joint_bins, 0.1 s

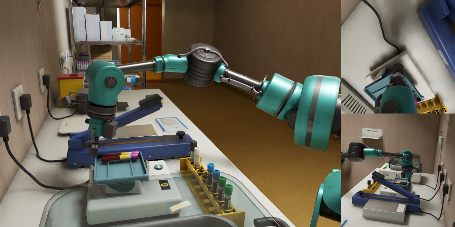R joints 8 114 0 57 -63 74 -141, 418 -605 87, 15 -15 -98, -92 -39 -8, 40. Torso joints 374. Camera 843 -142 376, -82 -49 -29, -51 86 2

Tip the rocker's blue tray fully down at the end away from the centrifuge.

127 128 128 129 128 127 128 255 128
